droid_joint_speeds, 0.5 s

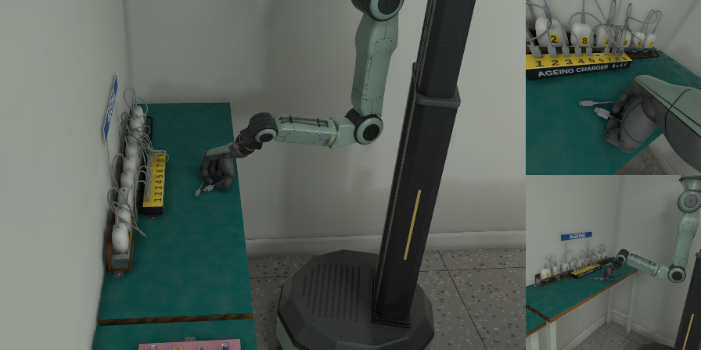R joints -31 -7 113 -24 -76 71, 499 183 -2, 13 29 -95, 83 -55 -5, 4, tips 22 39 129, 24 73 130, 8 52 89, -13 48 80. Torso joints 655. Base. Camera 146 1732 1114, 11 -82 -56, -99 -15 4

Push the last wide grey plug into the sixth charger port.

[0.00, 0.00, 0.00, 0.00, 0.00, 0.00, 1.00, 0.000, 0.012, 0.000, 0.003, -0.016, 0.000, 0.000, 0.000, 0.000, 0.000, 0.000, 0.000, 0.000, 0.000, 0.000, 0.000]
